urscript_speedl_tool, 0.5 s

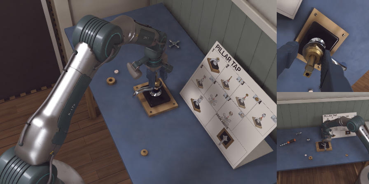R 53 1065 938, 0 100 0, -76 0 -66, 52. Base. Camera 2000, -1 77 64, 100 1 0

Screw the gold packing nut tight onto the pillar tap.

speedl(in_tool([-0.001, -0.001, 0.002, 0.00, 0.00, 0.06]), a=5)
rq_move(180)
set_base([0.000, 0.000, 0.000])
